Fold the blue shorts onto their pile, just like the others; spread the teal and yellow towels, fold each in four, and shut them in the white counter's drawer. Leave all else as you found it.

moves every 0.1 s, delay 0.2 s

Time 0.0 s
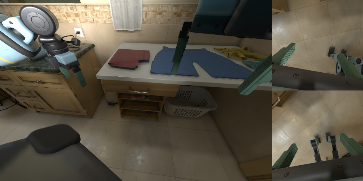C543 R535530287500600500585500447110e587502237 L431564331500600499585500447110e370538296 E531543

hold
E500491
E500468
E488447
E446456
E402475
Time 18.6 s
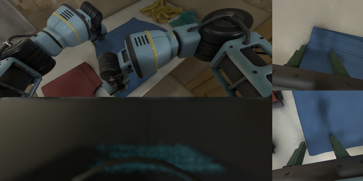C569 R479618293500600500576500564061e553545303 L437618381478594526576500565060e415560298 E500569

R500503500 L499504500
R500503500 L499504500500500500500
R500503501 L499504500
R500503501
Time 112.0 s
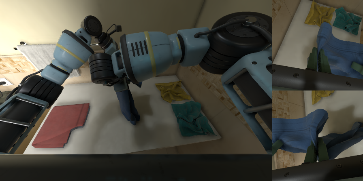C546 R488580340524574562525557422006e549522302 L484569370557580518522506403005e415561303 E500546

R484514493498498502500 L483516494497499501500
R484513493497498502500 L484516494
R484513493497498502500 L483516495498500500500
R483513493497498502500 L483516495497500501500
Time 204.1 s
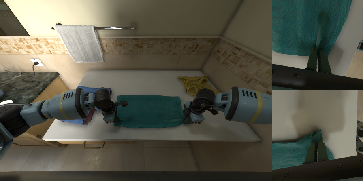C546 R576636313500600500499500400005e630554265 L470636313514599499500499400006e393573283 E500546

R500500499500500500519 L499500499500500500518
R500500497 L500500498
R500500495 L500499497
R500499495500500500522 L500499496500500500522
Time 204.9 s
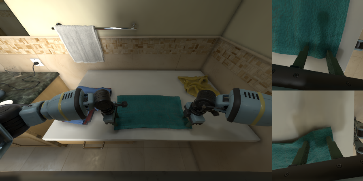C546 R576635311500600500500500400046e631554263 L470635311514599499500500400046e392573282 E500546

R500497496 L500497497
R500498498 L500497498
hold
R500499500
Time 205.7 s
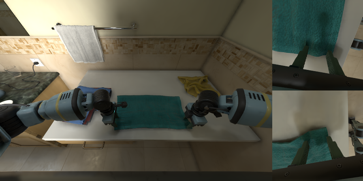C546 R576634309500600500499500400046e632553262 L470634310514599499500500400046e391573282 E500546

R500478506 L501478505
R500477510 L500477509
R500480515 L500480514
R500485519 L499484519e504488506
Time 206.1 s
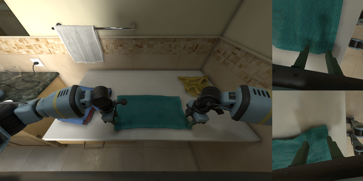C546 R576627311499600499499499400046e632550262 L470626312514599500500500400042e391569284 E500546

R499488524 L498488524e506489507
R499489529 L497490529
R499493533e486495518 L496493534
R500494536 L496493538
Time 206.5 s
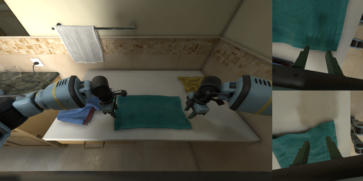C546 R576620320499600499499499400042e628548268 L469620321514599499500500400042e394565287 E500546

R500497532 L496496533
R500499524 L497499524
R500500513 L498499513
L499499504
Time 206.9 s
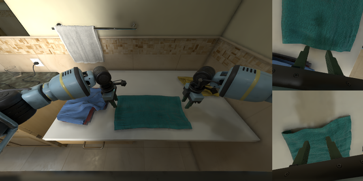C546 R576618334499600499499499400042e622548275 L468618336514599499500499400042e399564290 E500546

hold
hold
R500500502500503500497 L500501502501503500497
R500501504500507500500 L500502504501507501500
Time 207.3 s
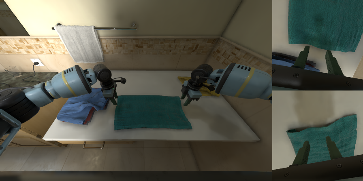C546 R576618336499600499499499400042e621548276 L468618338514599500500500400042e400563290 E500546

R500502505501511500500 L501502506501511502500
R500502507501515501500 L501502507502514502500
R500502508501516501500 L501503507502515502500
R500503507500515500500 L500503508502515502500
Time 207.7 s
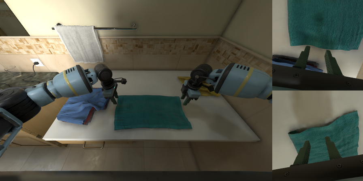C546 R576619338499600500487500401039e620549277 L468618340512599500487501401039e402563291 E500546

R500503507500515500500 L500503508502516502500
R500502508501516501500 L500503508502516502500
R500502508501516501500 L501502508502516502500
R500503507501516500500 L501502508502515502500
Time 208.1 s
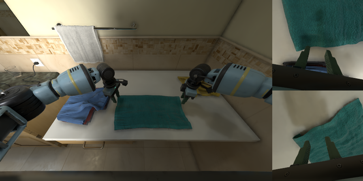C546 R576620341499600501463500407039e619550278 L468620343509600500464503407039e405563293 E500546

R500503507501516500500e496498504 L500503508502515502500
R500502508500515501500 L500503508502516502500e506495504
R500502508500515501500 L501502508502516502500
R500502507501516500500 L501502508502515502500
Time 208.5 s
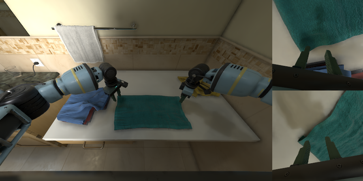C546 R576621345498600503442501419039e617549280 L468621347507600501443505418039e409562294 E500546

R500502507501516500500 L500503508502515502500
R500502508501515501500 L500502508502515502500
R500503508501515501500 L501502508502516502500
R500503507500515500500 L501503508503516502500
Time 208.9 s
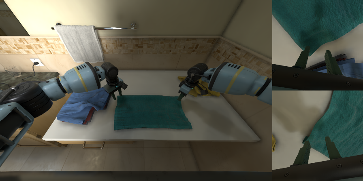C546 R576622348498600504424501435039e615550281 L468622350504600502425505434039e412561296 E500546

R500503507500516500500 L501503508503515502500
R500503507501516501500 L500502508502515502500
R500503507501516501500 L500502509502516502500
R500502508501515500500 L501502509502515502500
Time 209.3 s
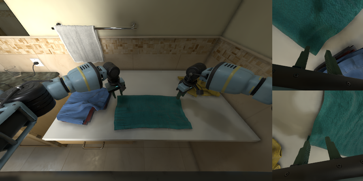C546 R576623351499600505411501455039e613551283 L469623354502600505411504454039e414561296 E500546

R500502508501515500500 L501503508502515502500
R500502507500515501500 L501503508502515502500
R500502507500516501500 L501503508502516502500
R500502507501515500500 L501502508502515502500
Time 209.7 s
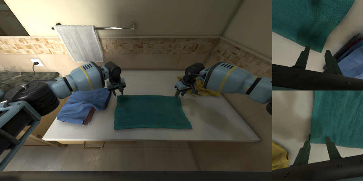C546 R576624354499600507403501477039e611552284 L469624358501600508403503477039e417561297 E500546

R500502506501512500500 L501501507502512502500
R500502504500509500500 L500501505501509502500
hold
R500500500500501500500 L500501500500501500500
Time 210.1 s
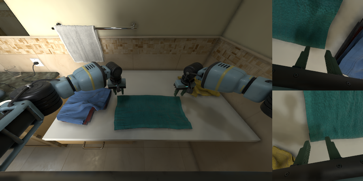C546 R576625357500600507400500498039e609553286 L469625361500599510400500497039e420561298 E500546

R500500500 L500500500
hold
R500501499 L500501499
R499507495 L502505491e493499498
R498513491e504501497 L504510483
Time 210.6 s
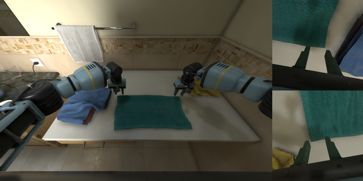C546 R576625357500600507400500500039e609553286 L469625361500599510400500500039e420561298 E500546

R498516491 L504514484
R499517494 L502517489500500499500
R500520497 L501518495
R500519500 L501519498
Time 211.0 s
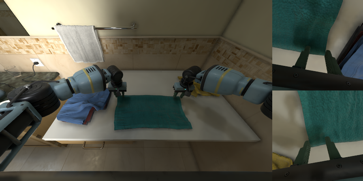C546 R575630354500600507400500500039e610555285 L471630355500599511400500500039e416563296 E500546

R499512500500500501500 L500512500
R500504500 L500504500
hold
hold
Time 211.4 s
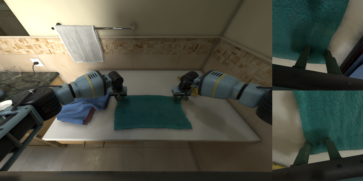C546 R575637354500600507400500500039e609557285 L471636354501599510400501500039e417566296 E500546

R500500500
hold
R500501500 L500501500
R500502500 L500502500
R500503500 L500503500
R500503500 L500503501
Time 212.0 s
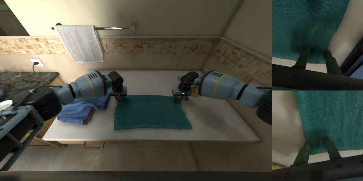C546 R576637354500600507400500500039e609558285 L471636354501599511400501500039e417566296 E500546

R500503500 L500503501
L500503500
R500502500 L500503500
R500503500 L500503500
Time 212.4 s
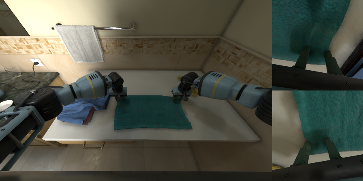C546 R575638354500600507400500500039e609558285 L471638355501599511400501500039e417567296 E500546

L500503500
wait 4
R500502500500500500494 L500503500500500501493
hold
R500503500
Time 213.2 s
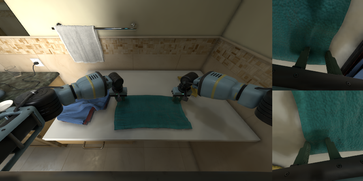C546 R575638354500600508400500500039e609558285 L471638355501599511400501500037e418567296 E500546

hold
R500503500499500500494 L499502500500500500495
hold
L499503500
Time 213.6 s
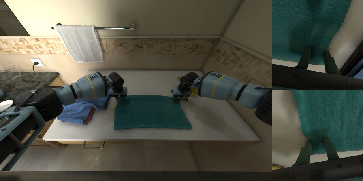C546 R575638354500600508400500500028e609558285 L471638355500599511400500500028e418567296 E500546

hold
R501502500500500500493 L499503500500500500494
hold
R500503500
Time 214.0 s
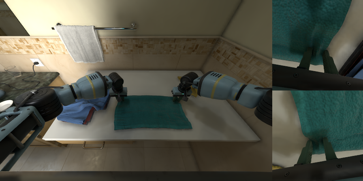C546 R575638354500600508400500500021e609558285 L471638355501599511400501500022e417567296 E500546

hold
R500503500499500500495 L499503500499500501493
hold
R501503500500500500493 L499504501500500500494
hold
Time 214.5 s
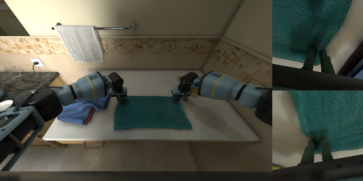C546 R575638354500600507400500500017e609558285 L471638355501599511400501500015e418567296 E500546

R502503500500500500496 L498503500500500501496
hold
R502503500499501499500
hold
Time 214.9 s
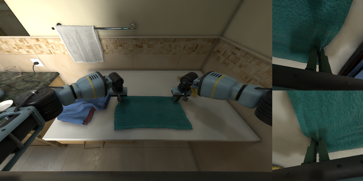C546 R575638354499600508400499500007e609558285 L471638355501599511400501500006e418567296 E500546

hold
L498504500
hold
hold
hold
L498503500
hold
L498504500
hold
hold
hold
R502504500
L498503500
R502503500
L498504500
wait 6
L498503500
hold
L498504500
hold
hold
hold
hold
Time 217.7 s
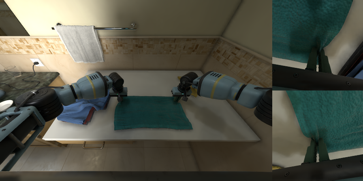C546 R575638354500600507400499500007e609558285 L472638355501599511400501500006e418567296 E500546

hold
hold
hold
L498503500
hold
L498504500
hold
hold
hold
hold
hold
hold
hold
hold
hold
L498503500
hold
L498504500
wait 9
R502504500 L498503500
hold
hold
R503498501503500499500 L497498500502500501500
R503492501507500499500 L497492500505500501500
R503485501511500499500 L497485501509500501500
R503480501514500499500 L497480501512500501500
R503480502516500500500 L497482502514500501500
